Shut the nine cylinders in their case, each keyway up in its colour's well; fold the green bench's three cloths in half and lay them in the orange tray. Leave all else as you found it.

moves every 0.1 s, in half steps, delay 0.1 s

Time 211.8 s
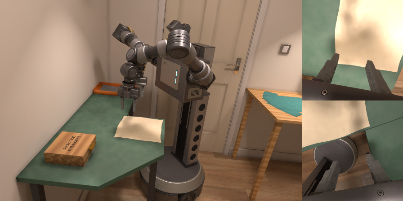C524 R487632557500600500402500518054e456544608 L478632508500600500598500482054e533537487

hold
R508502489 L510502490
R514504478500498500500 L520504479500498500500e519512473
R522510468500496500500 L531510467500496500500e526522458
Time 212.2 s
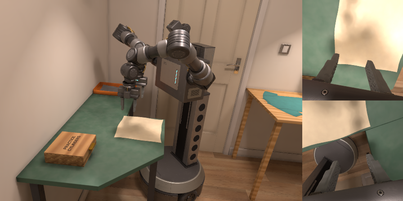C524 R488633556500600500402500518054e457544607 L479633507500600500598500482054e533538487

R527518462500494500500 L536520460500494500500e529526457
R528530459500494500500 L537530456500494500500
R528542460500494500500 L536542458500494500500e527538452
R526556462500494500500 L536554460500494500500e524552448
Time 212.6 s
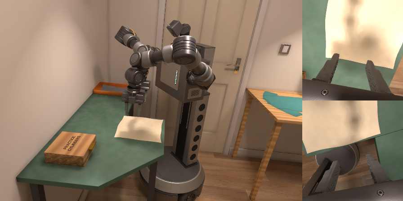C524 R493637549500600500401500514054e461546600 L486637499500600500599500486054e539542479

R525566464500494500500 L534566462500494500500e520556451
R520572467498494500500 L529572467
R517568477498496500500 L521568477500496500500
R510562488 L515560487e501550476
